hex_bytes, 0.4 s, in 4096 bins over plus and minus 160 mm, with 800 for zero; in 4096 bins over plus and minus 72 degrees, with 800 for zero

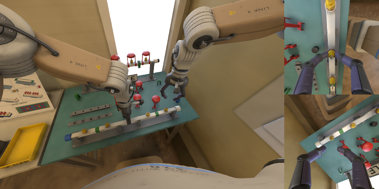R 144 375 307, -1 100 -1, -95 0 30, 30, tips 0 -23 146, 0 23 146. L -77 478 244, 0 100 0, 30 0 -96, 14, tips 0 16 146, 0 -15 147. Base. Camera 587, 0 75 66, 100 0 0

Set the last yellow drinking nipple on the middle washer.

800800800800800800C3D8008008008008008008028027FC7F9806464CAC80086180A80079480D800800800
